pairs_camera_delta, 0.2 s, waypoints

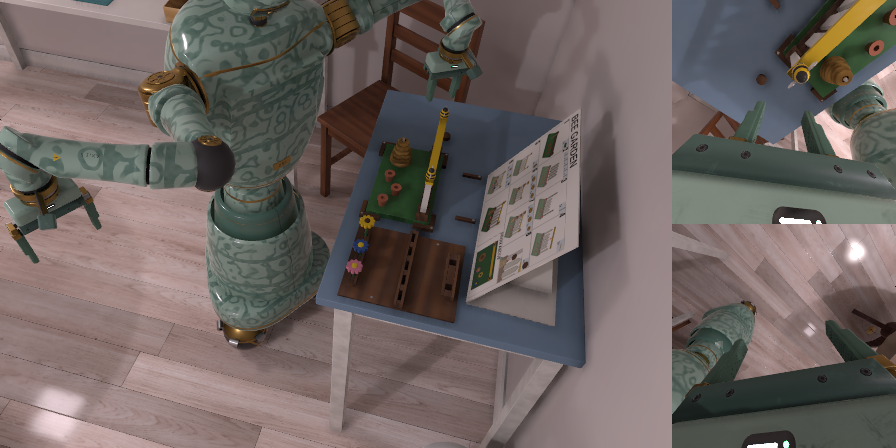R -500 27 1028, -2 65 76, -74 50 -45, 110. L 268 -332 1423, -6 57 82, -96 20 -21, 52. Base. Camera 1038, 3 -65 -76

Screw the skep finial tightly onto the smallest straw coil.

R: position x=+0 y=+0 z=+0 rotation rx=-0.1 ry=+0.0 rz=+0.0 | L: position x=+29 y=+10 z=+49 rotation rx=-2.8 ry=-6.1 rz=-9.3 | base forward=+0 left=+0 turn_left=+0.0
